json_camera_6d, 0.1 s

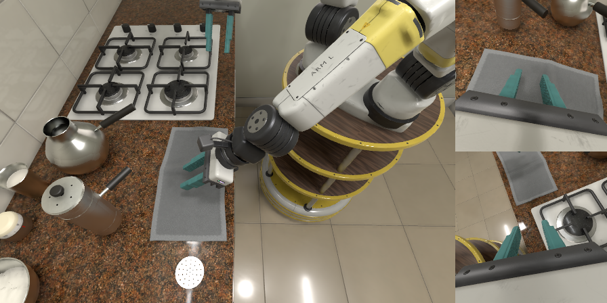R -29 -311 680, -9 92 39, -98 -15 12, 45. L -99 63 570, -68 38 63, 2 -85 53, 40. Camera 881, -2 -54 -84
{"right": {"position": [-0.029, -0.311, 0.680], "rotation": [-0.171, 0.372, -0.912, -0.981, -0.151, 0.122], "gripper": 0.045}, "left": {"position": [-0.099, 0.063, 0.570], "rotation": [-0.736, -0.376, -0.563, 0.024, -0.846, 0.533], "gripper": 0.040}}

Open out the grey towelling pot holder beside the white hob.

{"right": {"position": [-0.029, -0.311, 0.680], "rotation": [-0.171, 0.373, -0.912, -0.981, -0.151, 0.122], "gripper": 0.045}, "left": {"position": [-0.102, 0.110, 0.545], "rotation": [-0.725, -0.382, -0.573, 0.024, -0.846, 0.533], "gripper": 0.040}}
